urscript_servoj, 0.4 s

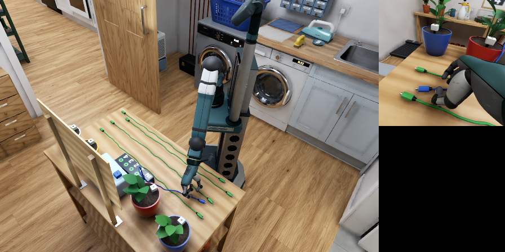R joints -80 35 108 -10 46, 139 630 31, -37 38 -85, 71 70 0, 13, tips 17 27 106, 17 67 108, 6 43 74. Torso joints 517. Base. Camera 171 1245 1038, 1 -73 -69, -100 -6 4
servoj([-1.3912, 0.6052, 1.8804, -0.1747, 0.8061])
rq_move(220)
set_thumb([0.017, 0.027, 0.106])
set_index([0.017, 0.067, 0.108])
set_middle([0.006, 0.043, 0.074])
set_torso([0.517])
set_base([0.000, 0.000, 0.0000])

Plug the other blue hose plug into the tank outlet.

servoj([-1.4143, 0.6272, 1.8075, -0.0660, 0.6699])
rq_move(222)
set_base([0.000, 0.000, -0.0002])
